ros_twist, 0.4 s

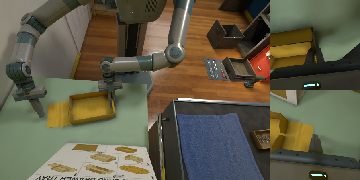R 536 -631 824, 48 1 -88, 2 -100 0, 0. L 532 -243 801, 48 1 -87, -1 100 0, 9. Base. Camera 872 -250 1583, -47 18 -87, 21 97 9

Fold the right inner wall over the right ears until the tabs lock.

right_twist: {linear: {x: 0.004, y: -0.001, z: -0.023}, angular: {x: 0.00, y: 0.00, z: 0.00}}
right_gripper: {position: 0.000}
left_twist: {linear: {x: 0.000, y: 0.000, z: 0.000}, angular: {x: 0.00, y: 0.00, z: 0.00}}
left_gripper: {position: 0.000}
cmd_vel: {linear: {x: 0.000, y: 0.000}, angular: {z: 0.000}}
